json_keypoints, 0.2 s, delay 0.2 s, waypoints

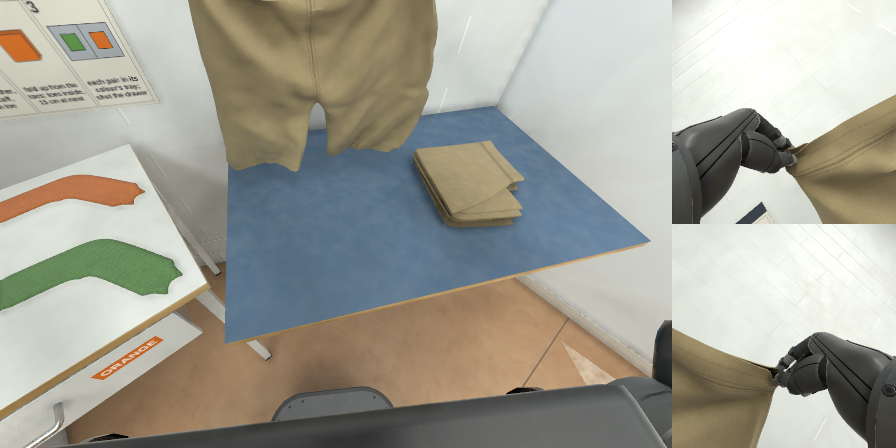R 670 -198 548, 79 22 -57, 54 16 82, 0, tips 13 40 103, 18 50 106, 3 41 105, -11 39 102, -23 40 92. L 620 142 548, 82 -7 -57, -57 5 -82, 0, tips 13 -32 105, 18 -45 106, 4 -42 105, -11 -38 102, -23 -40 92. Base. Head -5 52. Camera 130 -8 567, 60 -6 -80, -9 -100 0
{"right": {"points": [575.0, -225.2, 615.8, 664.8, -199.8, 539.7, 675.7, -196.7, 556.2], "thumb": [13.1, 40.3, 102.8], "index": [18.2, 50.3, 105.5], "middle": [3.3, 40.6, 105.5], "ring": [-10.5, 38.6, 101.8], "little": [-23.0, 40.3, 92.2]}, "left": {"points": [521.5, 150.2, 616.4, 614.1, 142.3, 539.8, 625.5, 141.4, 556.2], "thumb": [13.2, -32.5, 105.1], "index": [18.3, -44.7, 106.3], "middle": [3.8, -42.2, 104.8], "ring": [-10.8, -38.3, 102.5], "little": [-23.2, -40.0, 92.0]}, "base": [0.0, 0.0, 0.000], "head": [-0.092, 0.916]}

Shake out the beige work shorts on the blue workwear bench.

{"right": {"points": [575.1, -224.1, 616.5, 663.4, -199.4, 538.4, 674.8, -196.0, 555.0], "thumb": [19.4, 77.1, 73.7], "index": [16.6, 26.0, 92.9], "middle": [4.7, 27.4, 97.0], "ring": [-10.5, 38.9, 102.1], "little": [-22.9, 40.3, 92.2]}, "left": {"points": [520.2, 150.4, 615.8, 612.7, 142.4, 539.1, 624.0, 141.5, 555.6], "thumb": [20.5, -77.3, 72.9], "index": [14.1, -16.5, 90.1], "middle": [4.3, -30.0, 97.5], "ring": [-10.4, -38.7, 102.1], "little": [-23.2, -40.2, 91.9]}}
